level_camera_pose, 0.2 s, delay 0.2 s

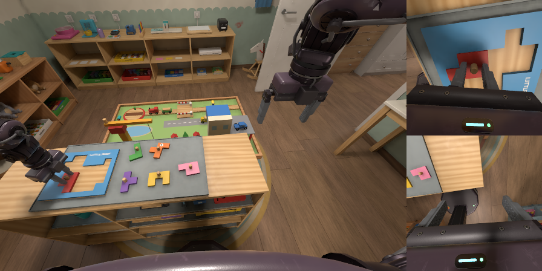R 215 287 311, 0 100 0, 100 0 4, 110. L -569 585 282, 0 100 0, 12 0 99, 29. Base. Camera 625, 0 76 65, 100 1 0
R554572328500600500600500504110 L358646320500600500512500599029 B500500500

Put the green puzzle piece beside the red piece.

L361638322
